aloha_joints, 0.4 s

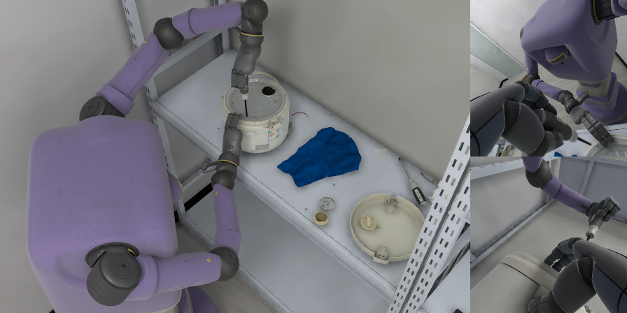R joints 60 -7 -88 77 -78 -30 129, 447 278 142, 46 82 -33, 16 29 94, 53, tips 17 7 106, 26 75 107, 7 75 107. L joints 121 40 -89 70 136 -108 -75, 474 250 361, 6 8 -99, 50 86 10, 21, tips 17 -21 105, 26 -58 106, 7 -58 106. Torso joints 353. Camera 282 -862 1445, 8 61 -79, 98 -20 -6
[2.117, 0.691, -1.548, 1.226, 2.377, -1.881, -1.313, 0.26, 0.017, -0.021, 0.105, 0.026, -0.058, 0.106, 0.007, -0.058, 0.106, 1.054, -0.123, -1.542, 1.336, -1.358, -0.526, 2.248, 0.64, 0.017, 0.007, 0.106, 0.026, 0.075, 0.107, 0.007, 0.075, 0.107, 0.353]

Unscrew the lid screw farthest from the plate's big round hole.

[2.107, 0.693, -1.536, 1.231, 2.389, -1.900, -1.343, 0.08, 0.021, -0.057, 0.089, 0.026, -0.034, 0.095, 0.007, -0.045, 0.102, 1.054, -0.118, -1.539, 1.347, -1.348, -0.524, 2.235, 0.45, 0.019, 0.035, 0.101, 0.026, 0.055, 0.103, 0.007, 0.065, 0.105, 0.353]
